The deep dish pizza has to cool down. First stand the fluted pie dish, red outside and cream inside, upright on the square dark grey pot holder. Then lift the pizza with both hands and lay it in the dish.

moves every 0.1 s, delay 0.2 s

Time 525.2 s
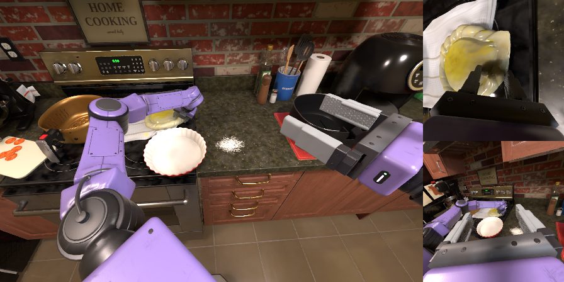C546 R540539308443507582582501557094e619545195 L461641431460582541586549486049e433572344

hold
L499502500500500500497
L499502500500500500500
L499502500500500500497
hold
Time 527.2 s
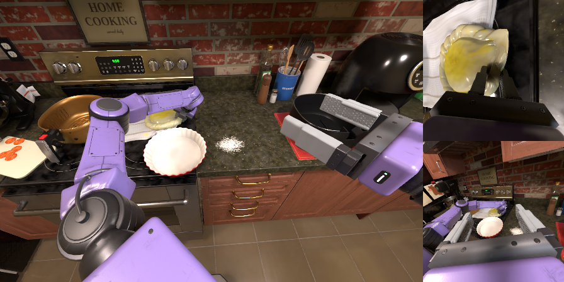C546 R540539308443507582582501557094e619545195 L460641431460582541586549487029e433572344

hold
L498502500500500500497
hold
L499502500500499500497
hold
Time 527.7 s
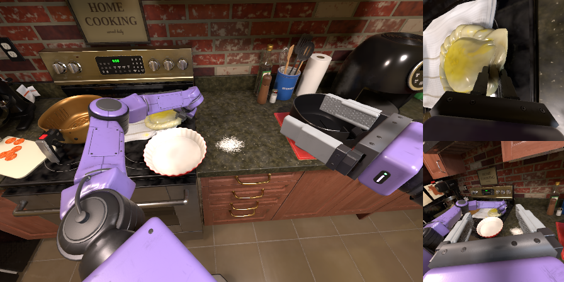C546 R540539308443507582582501557094e619545195 L461641430460582541586549486025e433572344

L498502501499499500497
hold
L498502500499500500497
hold
L498502500500500499497
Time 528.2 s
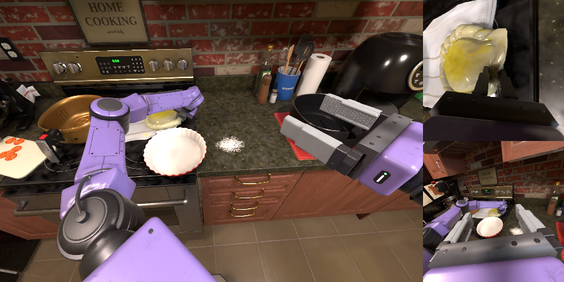C546 R540539308443507582582501557094e619545195 L461641431460582541586549487021e433572344

hold
L498502500500500500497
hold
L498502500499500500497
hold
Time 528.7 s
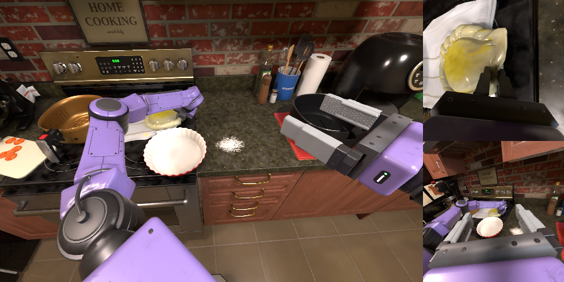C546 R540539308443507582582501557094e619545195 L461641430460582541586549486018e433572344

L498502501499499500497
L498502500500499500500
L499502500500499500497
hold
L500501501499499500497
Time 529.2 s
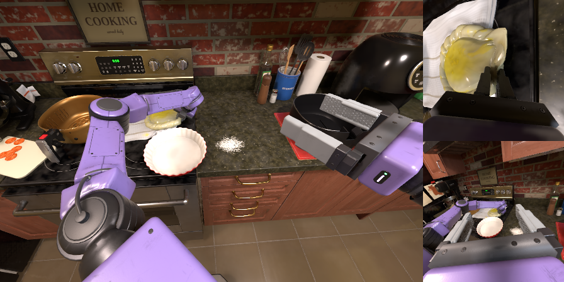C546 R540539308443507582582501557094e619545195 L461641430460582541586549487017e433572344

L506497503499497499500
L513492505499495498497
L520487507500495498500
L525484507500497499497
L532485506
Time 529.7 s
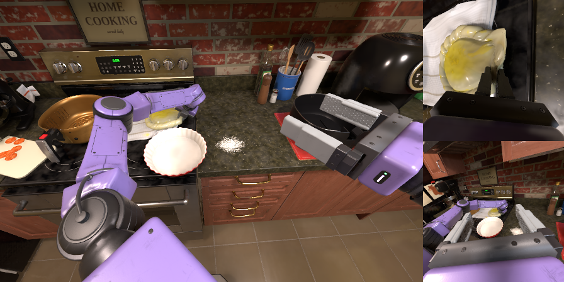C546 R540539308443507582582501557094e619545194 L464639432459583538588547490015e438571345

L537488505500500500497
L542492504
L544496502501501500497
L544497498
L543498494
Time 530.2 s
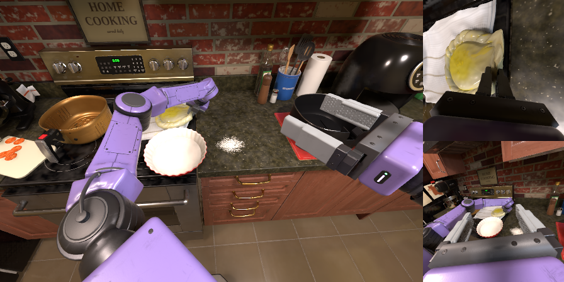C546 R540539308443507582582501557094e619545194 L481635434459583538588547491014e452571348

L542497490500501500497
L540497489
L528497491
L514498495500500500497
hold
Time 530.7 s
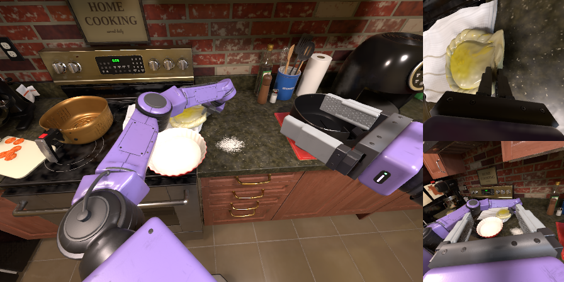C546 R540539308443507582582501557094e619545194 L496635431460583538588547490013e464571348

hold
L499499499500501500497
L500499499
hold
R505506501497502502474 L505499498501502500500
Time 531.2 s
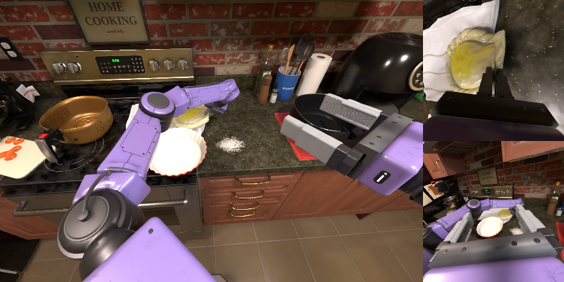C546 R540539308443507582582501557094e619545194 L497635430460583539588547490012e464571348

R513519504492505506500 L513499494501507500500
R521531507487507510500 L522499488500513500500
R525537508485509512500 L530498482500516500500
R527538508485509512500 L535498476500517500500
R526538508485509512500 L536499472500517500497
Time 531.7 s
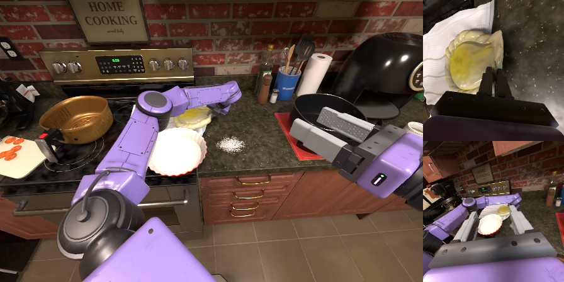C546 R547550310449513585586518548068e620547193 L505635426466583544585547477011e462569348

R526538508484509512500 L534499469500518500500
R525539509484509512500 L533500467500519500500e490498500
R524538509484509511500 L531499465500519500500
R523538510484509511500 L530499463500519500500
R522537510484510511500 L528499462500519500500
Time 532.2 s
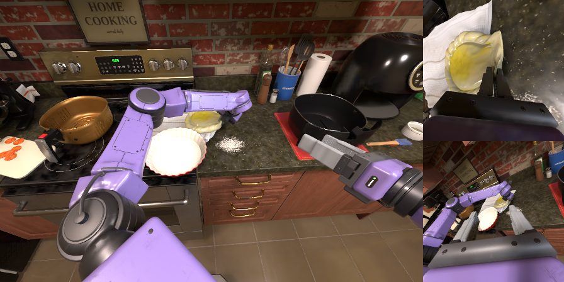C546 R558567314457525587585543530068e622553193 L519635413480583552576547455010e458568348

R521537511484510512500 L525499460499519500500
R519536512484510512500 L522500459499519500500
R518536513485509512500 L520500458499519500500
R516536514484509512500 L517503458500518500500
R515535514485509512500 L514507459500517500500
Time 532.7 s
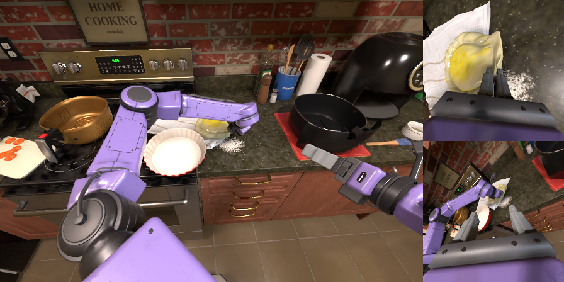C546 R566583320464539585578562505068e623556197 L529635395495583556559547435010e453566348

R513534516484509511500 L511510463500515500500
R512534516484509511500 L508510468499514500500
R510534518484509511500 L505509472499512500500
R509533519485510512500 L504509473499511500500
R507533519485510512500 L503507478500509500500
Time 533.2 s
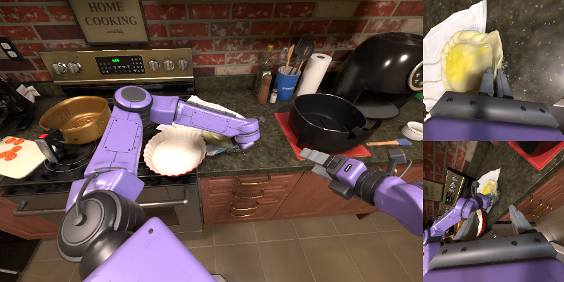C546 R571598327466552578565573479068e623558206 L533639381508583555544547424010e450566348

R507532519485510512500 L502505486
R507532519484509511500
R507531520484509511500
R506532521484509511500
R506532520485509512500
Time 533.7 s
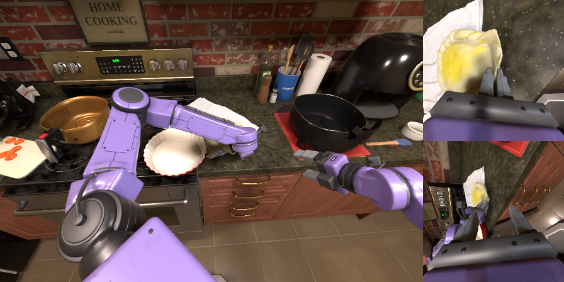C546 R574611335467563570548575455068e620562219 L534640376511582556539548421010e449567348

R504526516488508510500
R503515509493505506500
hold
hold
hold
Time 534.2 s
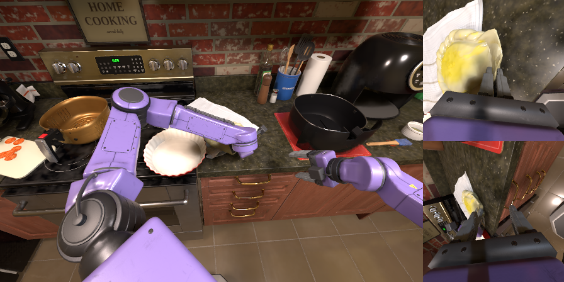C546 R576621341465569563534572439068e617567227 L534640376511583555539548421010e449567347

hold
L500501500499500500526
L500500500
L500499500
L500496500
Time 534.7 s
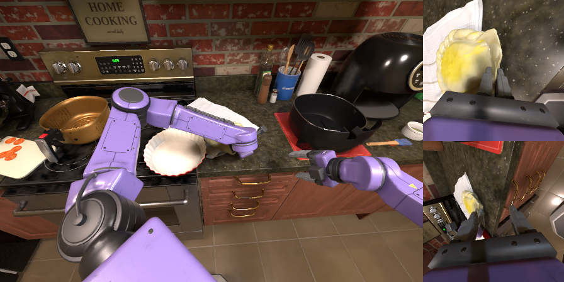C546 R575621341465569563534572439068e617567227 L534640376511583555539547421036e449567347

L499486495
L497476490500500500530
L495469488499499499500e488493497
L491469492498498498500e483495496
L484473507493496495500
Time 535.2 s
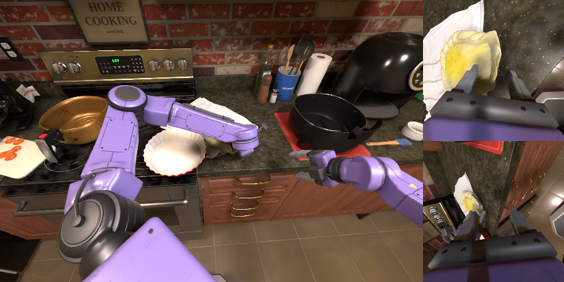C546 R575621341465569563534572440068e617567227 L533632373511583554540546421066e446564347

R498500502 L477479522488494492500
R487500509 L471483533484491489500
R473499518500501500500 L469485537483491487500
R463499524500502500500 L469486537483491487500
R461498526 L469488537483491487500
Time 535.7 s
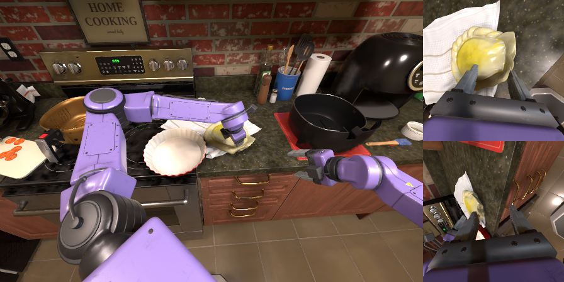C546 R570621345465569563533572439068e616566231 L522623384519590539553524419066e432566343

R461498526500502500500 L471490535483490487500
R462498526500502500500 L472492534483490487500
R462498526500503500500 L474495533483491488500
R461498526 L474497532484491488500
R461498526500502500500 L474499532484491488500
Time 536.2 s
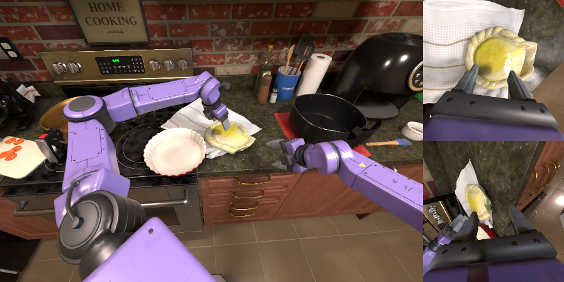C546 R555620355467570564532572438068e605564245 L511620397531593520565495424066e424568339

R461499526500502500500 L475499531484490487500
R461499525 L475500531483491487500
R464499524501502500500 L477499529484491488500
R475498517 L484499520489494492500
L493499510
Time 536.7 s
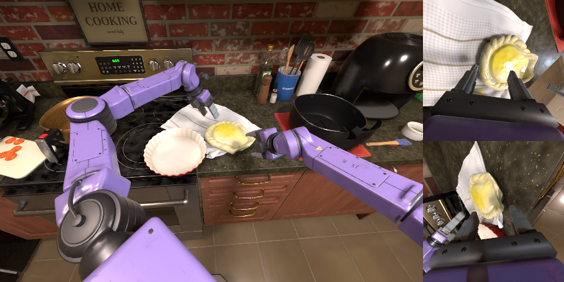C546 R538620367468570564530572437068e591565257 L500620411547588502571464439066e426569341

R498499501
hold
hold
hold
hold
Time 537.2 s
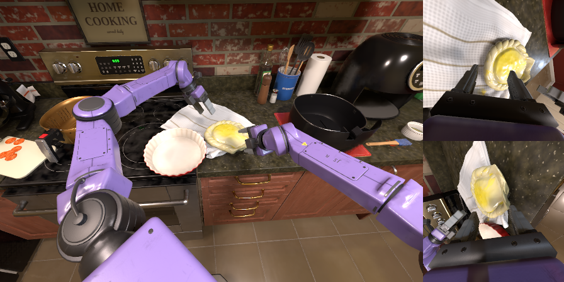C546 R534619369469569565530572437068e587565259 L498619414549587500571459443066e428570342

R500500501 L498500500
R500500501 L498500500
hold
hold
hold
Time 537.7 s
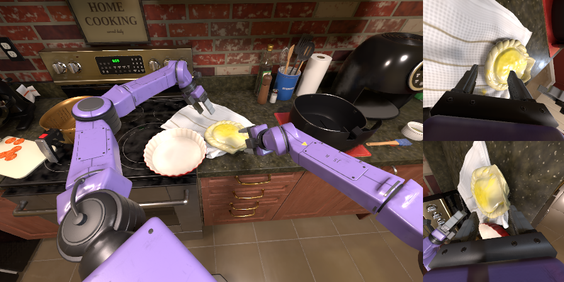C546 R534619369469569565530572437068e587565259 L497620414549587500571460443066e428570341

R500508504500499499500 L503510498
R501517508501497498500 L506520497499501500500
R501525511501496498500 L509528496
R501526513501495498500 L509530498499501501500
R501526513501496498500 L509530497499501501500
R500525512502496498500 L508530496499501501500
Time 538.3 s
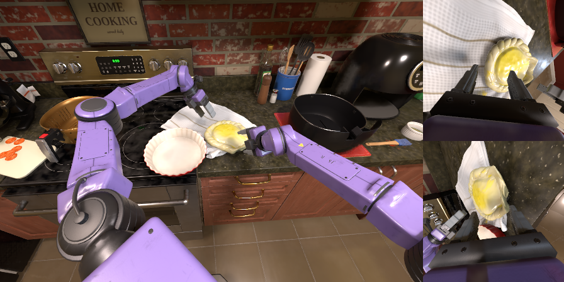C546 R535626372468570564534572439068e584572261 L500628413549587498571459442066e429571342

R500525512502496498500 L508529496499501501500
R500524512502496498496 L508527496499501500496
R498518512504497500500 L509518496496501496500
R496511510507499503496 L508509495493501491496
R494506509509500506496 L507502495490500488496
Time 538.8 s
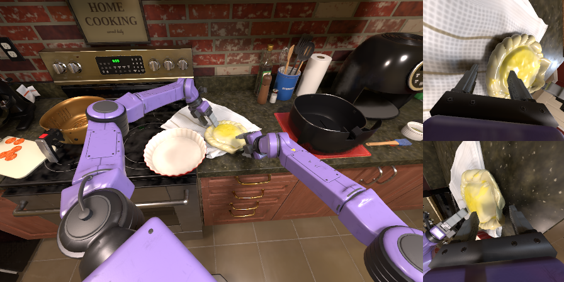C546 R535636377466569564539572443064e576582264 L503639411548588496570459442062e433575344

R493505509510500507496 L508502493489500487496
R492506512510500507496 L509503493488500487496
R493508513509500506496 L509505495489500487496
R493508512507500505496 L507505497492500490496
R494508509504500503496 L505506499495501495496
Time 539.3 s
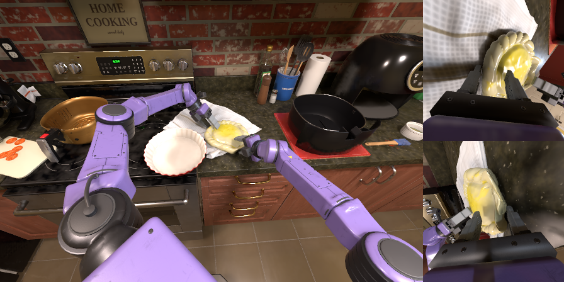C546 R532638382460558571533582453054e575590264 L506639410562577485562440449051e436578346

R495507508502500501496 L503506501497501498496
R495506506501500500496 L503506502498501499496
R495505506502500501496 L502505501499500499496
R495504506502500501496 L503505501499500499496
R495504505502500501496 L503504500499500499496
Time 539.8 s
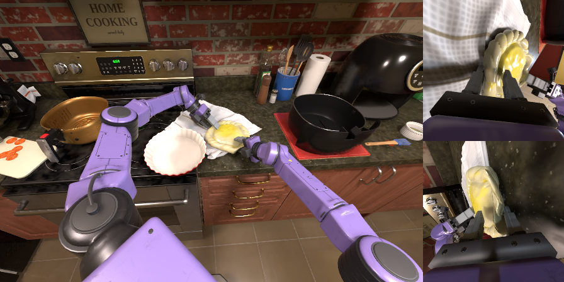C546 R532639383459554573532584455043e574592264 L507640409567572481557434452041e437579346

R496503504501500500496 L503504500499500499496
R496502504501500501496 L502503500499500500496
R497501503501500501496 L502503500499500500496
R497501503501500501496 L503502499499501500496
R498500502501500500496 L503502499500501499496
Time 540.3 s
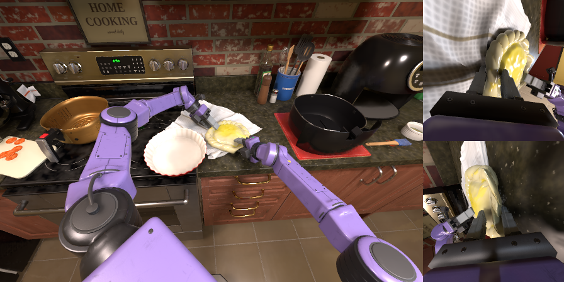C546 R532640383459554574531584456034e574592263 L507640409567572481558434452033e437579345

R498499501501500500496 L503501498500501499496
R498499501501500500496
L503501498499500500496
R498499501501499501496
L503501499499500500496
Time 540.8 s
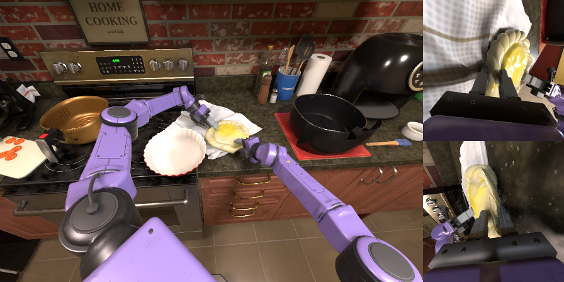C546 R532640383459553574531584456028e574593263 L507640409567572481557434452026e437580345

R498499501500500501496
R498499501500500500500 L503500498500500499496
R498499501500500500496
L503500498500500499496
R499499500500500500496
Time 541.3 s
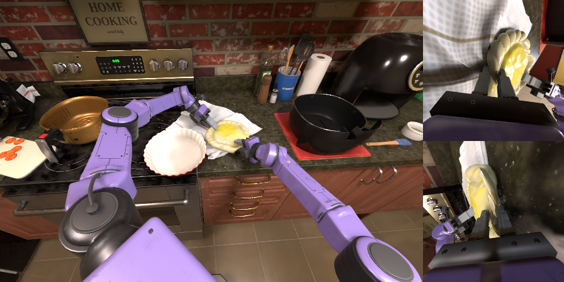C546 R531640383459553574531585456022e573593263 L507640409567572481558434452022e437579345

L503501498499501500496
R499500501501500500496
R498500501
hold
L503501499499500499496
